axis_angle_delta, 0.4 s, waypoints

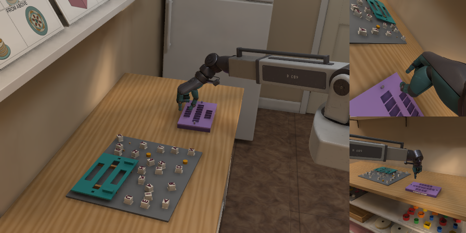R 681 -143 889, 4 3 -100, 80 59 5, 13, tips 15 25 121, 15 70 123, 6 36 86, -9 31 78, -19 32 70. Base. Camera 109 1528 1753, 31 -83 -46, -93 -37 5

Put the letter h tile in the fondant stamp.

position: 3.4 15.4 0.0; rotation: 0.09 -0.07 0.99 18.2; gripper: 1.6; thumb: 0.0 -0.2 0.0; index: 0.0 0.2 0.0; middle: 0.0 0.0 0.0; ring: 0.0 0.0 0.1; little: 0.0 0.0 0.1
